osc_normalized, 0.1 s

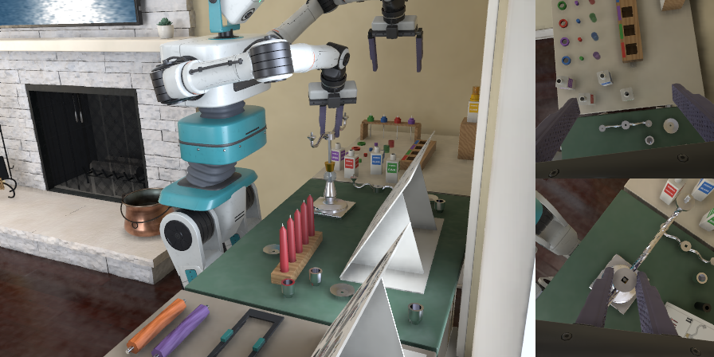R 334 114 1029, -20 38 -90, 89 46 0, 31. L 457 401 1182, -1 39 -92, 100 3 0, 128. Base. Camera 857 -1291 1426, -44 83 -34, 89 45 -5

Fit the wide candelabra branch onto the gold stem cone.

[0.000, 0.000, 0.000, 0.000, 0.000, 0.000, 0.67, 0.000, 0.000, 0.000, 0.000, 0.000, 0.000, -1.00, 0.000, 0.000, 0.000]
